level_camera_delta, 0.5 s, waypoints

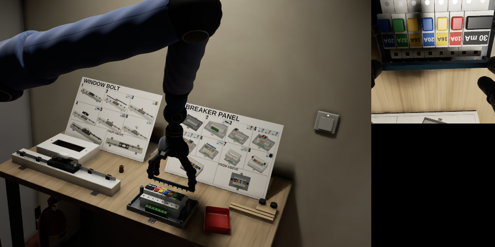R 21 734 1182, 4 100 7, -88 0 48, 135, tips 0 -80 177, 15 80 178, -15 75 179. Base. Camera 829, 4 40 92, 100 -9 0

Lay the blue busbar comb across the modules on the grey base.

R497509499500500500485t500504501i500494502m500500500 B500500500
